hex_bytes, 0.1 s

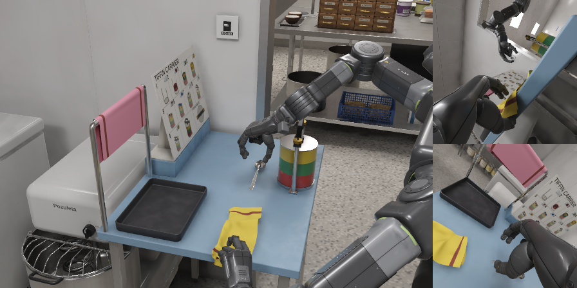R 115 650 1205, -5 99 12, -92 -9 37, 45, tips 15 17 124, 24 77 125, 6 77 125, -10 40 66, -21 39 59. L 38 818 958, -31 42 85, -15 87 -48, 47, tips 15 -16 124, 24 -79 126, 7 -78 126, -10 -41 65, -21 -39 59. Base. Camera 1642, 0 45 89, 100 0 0

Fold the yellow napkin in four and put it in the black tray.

8008008008008008008828008008008008008008008008008008008008008008007E97E67EF8008008009288007E87FE80080080080080080080080D7EF800800800800800800
